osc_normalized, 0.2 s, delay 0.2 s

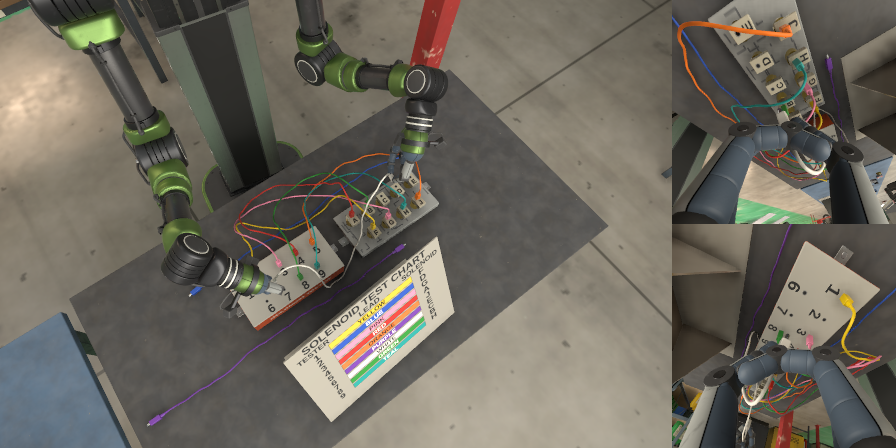R 599 -131 1005, 1 31 -95, -76 -62 -21, 0, tips 0 -14 146, 12 -21 98, -12 7 142. L 482 270 1011, 8 -29 -95, 91 -37 19, 0, tips 0 14 146, 12 22 98, -12 -6 143. Base. Camera 881 -116 1979, -33 18 -93, 46 89 1

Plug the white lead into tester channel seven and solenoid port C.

[-0.002, 0.000, -0.180, 0.158, 0.014, 0.002, 1.00, 0.000, 0.000, 0.000, 0.000, 0.000, 0.000, 0.000, 0.000, 0.000, -0.006, -0.003, -0.171, -0.143, -0.016, 0.001, 1.00, 0.000, 0.000, 0.000, 0.000, 0.000, 0.000, 0.000, 0.000, 0.000, 0.000, 0.000, 0.000]
